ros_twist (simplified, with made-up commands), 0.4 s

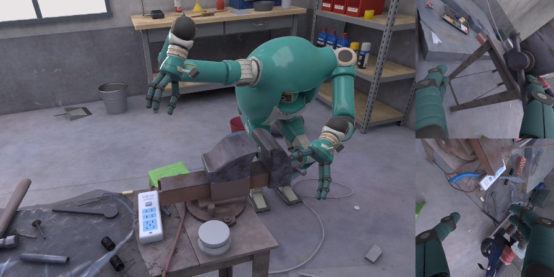R 473 -635 922, 36 -43 -83, 67 -50 55, 89, tips 0 -54 145, 12 52 147, -12 53 147. L 663 -256 702, 51 -78 -35, -45 -59 67, 126, tips 0 80 143, 12 -74 147, -12 -74 147. Camera 1288 -708 1283, -84 21 -51, 27 96 -5

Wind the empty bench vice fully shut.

right_twist: {linear: {x: 0.000, y: 0.000, z: 0.000}, angular: {x: 0.00, y: 0.00, z: 0.00}}
right_gripper: {position: 0.090}
right_thumb: {thumb_x: 0.000, thumb_y: 0.000, thumb_z: 0.000}
right_index: {index_x: 0.000, index_y: 0.000, index_z: 0.000}
right_middle: {middle_x: 0.000, middle_y: 0.000, middle_z: 0.000}
left_twist: {linear: {x: 0.139, y: -0.009, z: -0.042}, angular: {x: 0.00, y: 0.00, z: 0.00}}
left_gripper: {position: 0.126}
left_thumb: {thumb_x: 0.000, thumb_y: -0.007, thumb_z: 0.003}
left_index: {index_x: 0.000, index_y: 0.000, index_z: 0.000}
left_middle: {middle_x: 0.000, middle_y: 0.000, middle_z: 0.000}
